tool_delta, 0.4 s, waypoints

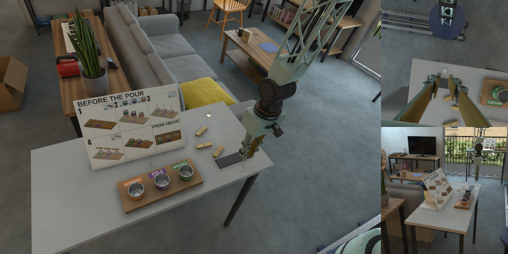R 303 754 566, 0 100 0, -90 0 -44, 28. Base. Camera 872, 6 73 68, 100 -8 0

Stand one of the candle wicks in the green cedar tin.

R501499536500500500500 B500500500
